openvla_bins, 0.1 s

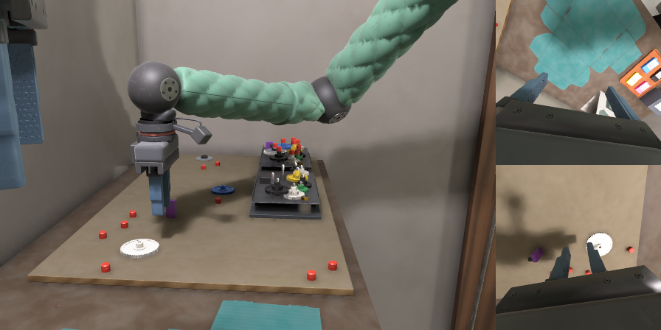R -156 71 782, 0 96 26, -8 26 -96, 32. L -150 -14 281, 0 97 26, 34 24 -91, 110. Base. Camera 1153, 0 -97 -26

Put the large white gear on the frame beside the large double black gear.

120 132 120 128 128 128 74 128 128 128 128 128 128 255 128 128 128
